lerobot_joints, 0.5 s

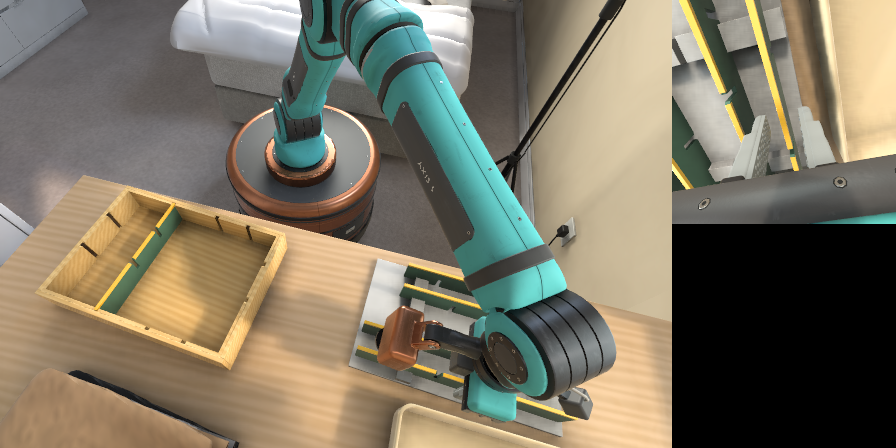R joints -27 29 73 0 78 128, 840 397 63, 0 0 -100, 98 -19 0, 29. Camera 950 201 616, -55 -4 -84, -11 99 3
{"j1.pos": -27.0, "j2.pos": 28.7, "j3.pos": 73.1, "j4.pos": -0.2, "j5.pos": 78.0, "j6.pos": 128.2, "grip.pos": 26}

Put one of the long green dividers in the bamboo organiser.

{"j1.pos": -27.0, "j2.pos": 28.9, "j3.pos": 74.4, "j4.pos": -0.2, "j5.pos": 76.4, "j6.pos": 128.2, "grip.pos": 26}
